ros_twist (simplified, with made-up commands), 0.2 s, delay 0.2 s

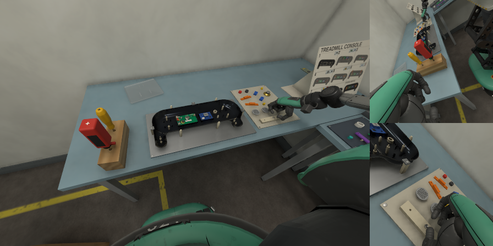R 425 -580 25, 0 0 -100, 96 27 0, 8, tips 17 30 106, 18 63 108, 6 43 74, -10 40 66, -22 39 60. L 342 460 223, -1 0 -100, -26 97 0, 16, tips 17 -25 107, 17 -68 108, 6 -43 74, -10 -41 66, -21 -39 59. Base. Head -15 47. Camera 116 -20 516, 59 -18 -79, -25 -97 2

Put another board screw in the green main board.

right_twist: {linear: {x: -0.005, y: 0.000, z: -0.006}, angular: {x: 0.00, y: 0.00, z: 0.00}}
right_gripper: {position: 0.009}
right_thumb: {thumb_x: 0.000, thumb_y: 0.000, thumb_z: 0.000}
right_index: {index_x: 0.000, index_y: 0.000, index_z: 0.000}
right_middle: {middle_x: 0.000, middle_y: 0.000, middle_z: 0.000}
right_ring: {ring_x: 0.000, ring_y: 0.000, ring_z: 0.000}
right_little: {little_x: 0.000, little_y: 0.000, little_z: 0.000}
left_twist: {linear: {x: 0.000, y: 0.000, z: 0.000}, angular: {x: 0.00, y: 0.00, z: 0.00}}
left_gripper: {position: 0.015}
left_thumb: {thumb_x: 0.000, thumb_y: 0.000, thumb_z: 0.000}
left_index: {index_x: 0.000, index_y: 0.000, index_z: 0.000}
left_middle: {middle_x: 0.000, middle_y: 0.000, middle_z: 0.000}
left_ring: {ring_x: 0.000, ring_y: 0.000, ring_z: 0.000}
left_little: {little_x: 0.000, little_y: 0.000, little_z: 0.000}
cmd_vel: {linear: {x: 0.000, y: 0.000}, angular: {z: 0.00}}
head: {pan: 0.00, tilt: 0.00}
